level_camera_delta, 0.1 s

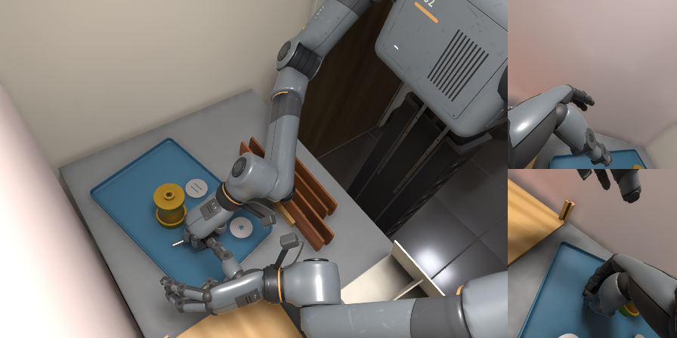R -13 812 349, 0 100 0, -89 0 -46, 8, tips 16 33 123, 24 57 125, 6 57 124, -13 40 62. L -31 663 239, -70 37 61, 65 -1 76, 89, tips 17 6 124, 28 -100 125, 6 -100 125, -13 -40 67. Base. Camera 832, 10 82 56, 99 -12 0

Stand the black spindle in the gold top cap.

R500502501500500500492t502519494i499492497m500493497r500500498 L500500500500500500501t500500500i501499500r500500499 B500500500
